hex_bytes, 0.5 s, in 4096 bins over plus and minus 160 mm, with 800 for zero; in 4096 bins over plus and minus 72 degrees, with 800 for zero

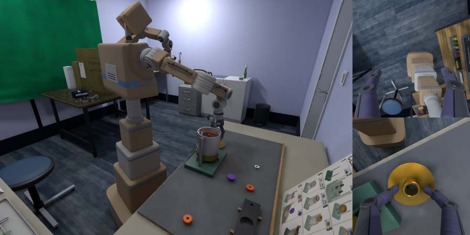R 242 546 948, 0 100 0, 86 0 51, 52, tips 0 -35 146, 0 33 146. L -73 237 1539, 0 100 0, 62 0 -78, 126, tips 0 75 146, 0 -74 147. Base. Camera 590, 0 38 92, 100 0 0

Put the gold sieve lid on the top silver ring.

8007FF81D800800800C1D800898800800769801800800800800800800000800800800800800800800800800
